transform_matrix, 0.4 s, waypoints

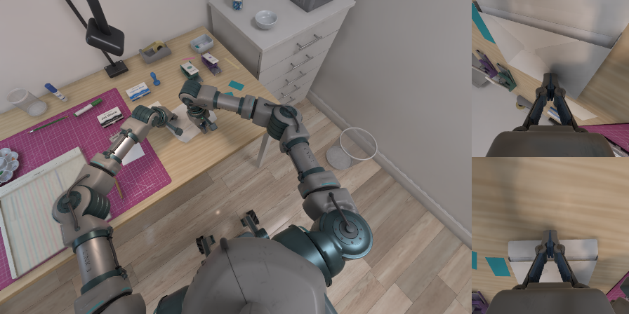R 613 -98 24, -5 -2 -100, -30 95 -1, 0. L 736 -2 24, 46 -37 -81, -23 83 -51, 0. Base. Camera 163 -27 737, 35 -18 -92, -45 -89 0
right matrix: -0.952 -0.303 -0.051 0.613 -0.302 0.953 -0.022 -0.098 0.056 -0.006 -0.998 0.024; gripper: 0.000
left matrix: -0.856 -0.227 0.465 0.736 -0.420 0.829 -0.368 -0.002 -0.302 -0.510 -0.805 0.024; gripper: 0.000
base: 0.000 0.000 0.000

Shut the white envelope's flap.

right matrix: -0.951 -0.302 -0.062 0.610 -0.301 0.953 -0.020 -0.099 0.066 -0.001 -0.998 0.015
left matrix: -0.858 -0.229 0.459 0.736 -0.418 0.831 -0.366 -0.002 -0.298 -0.507 -0.809 0.020
base: 0.000 0.000 -0.001
